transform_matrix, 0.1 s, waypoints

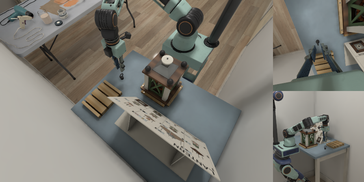R 412 -183 118, 0 1 -100, -2 100 1, 22. Base. Camera 692 203 698, -33 -33 -88, -63 78 -6
matrix: -1.000 -0.018 -0.003 0.412 -0.018 1.000 0.009 -0.183 0.003 0.010 -1.000 0.118; gripper: 0.022
base: 0.000 0.000 0.000

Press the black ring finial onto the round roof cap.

matrix: -1.000 -0.009 0.003 0.414 -0.009 1.000 0.004 -0.189 -0.003 0.004 -1.000 0.091
